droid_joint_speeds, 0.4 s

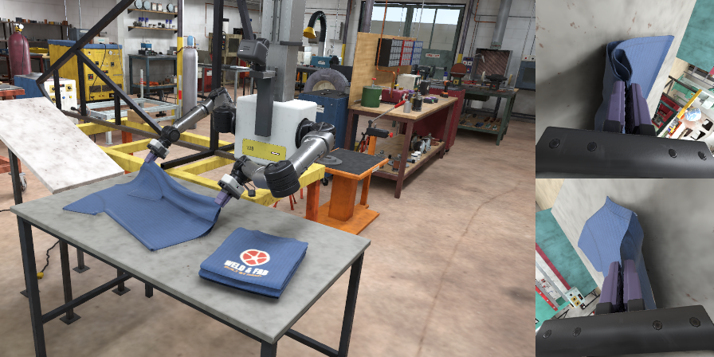R joints 81 147 -117 126 73 -17 -86, 111 -625 117, 65 -24 -72, -67 26 -69, 4. L joints 81 7 -111 136 27 -98 22, 326 -48 118, 64 -24 -73, 68 -26 69, 6. Torso joints 319. Base. Camera 1614 826 762, -84 -44 -32, -48 87 7

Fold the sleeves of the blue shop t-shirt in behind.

[-0.08, 0.00, -0.34, -0.08, -0.18, 0.32, 0.00, 0.99, -0.22, -0.06, -0.25, 0.05, -0.24, -0.14, 0.17, 0.92, 0.001, 0.000, 0.000, 0.000]
